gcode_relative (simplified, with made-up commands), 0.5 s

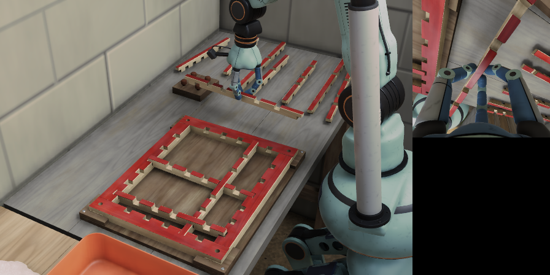R 330 -67 91, 1 3 -100, -8 -100 -3, 15, tips 0 -18 147, 11 9 145, -11 9 145. Base. Camera -245 1161 889, 40 -71 -58, -87 -49 0

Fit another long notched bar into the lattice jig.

G91 G1 X9.0 Y69.6 Z-0.1 A0.5 B-0.1 C20.4 S0.3
